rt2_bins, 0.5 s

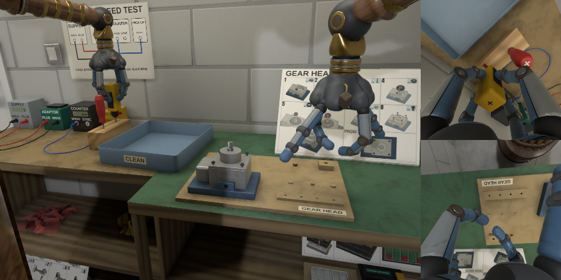R 582 -316 985, 0 0 -100, 64 77 0, 19, tips 0 -19 163, 146 0 157, 0 19 163, -146 0 157. L 775 511 1034, 0 0 -100, -99 -17 0, 36, tips 0 27 178, 27 0 178, 0 -29 178, -28 0 178. Base. Camera -123 -333 1251, 85 41 -33, 42 -91 -4

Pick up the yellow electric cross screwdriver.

0 128 128 128 128 128 128 231 128 128 128 128 128 128 128 128 128 128 128 128 128 128 170 128 128 128 228 128 128 128 128 128 128 128 128 128 128 128 128 128 128 128
